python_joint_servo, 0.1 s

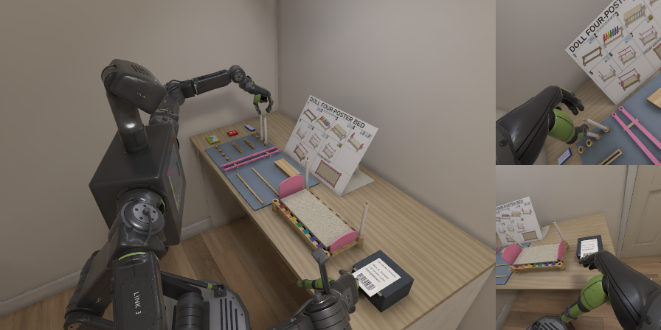R joints 54 78 -55 99 -57 55 -165, 448 -286 180, -25 71 -66, 97 18 -18, 96, tips 15 -12 123, 21 106 124, 4 106 125, -13 107 122, -28 104 102. L joints 69 94 -62 82 88 -58 3, 436 623 212, 4 1 -100, -97 -23 -4, 27, tips 15 -26 125, 24 -67 125, 6 -68 125, -10 -41 66, -22 -39 59. Torso joints 349. Base. Camera 271 -718 839, 4 82 -57, 99 -10 -7
right.servo_j([0.937, 1.367, -0.964, 1.724, -1.000, 0.962, -2.874])
right.gripper.move(0.096)
right.move_thumb(0.015, -0.012, 0.123)
right.move_index(0.021, 0.106, 0.124)
right.move_middle(0.004, 0.106, 0.125)
right.move_ring(-0.013, 0.107, 0.122)
right.move_little(-0.028, 0.104, 0.102)
left.servo_j([1.206, 1.632, -1.082, 1.440, 1.538, -1.013, 0.056])
left.gripper.move(0.027)
left.move_thumb(0.015, -0.026, 0.125)
left.move_index(0.024, -0.067, 0.125)
left.move_middle(0.006, -0.068, 0.125)
left.move_ring(-0.010, -0.041, 0.066)
left.move_little(-0.022, -0.039, 0.059)
torso.move(0.349)
base.move(0.000, 0.000, 0.000)

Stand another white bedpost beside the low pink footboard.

left.servo_j([1.188, 1.632, -1.079, 1.354, 1.502, -1.002, 0.105])
left.move_ring(-0.010, -0.041, 0.065)
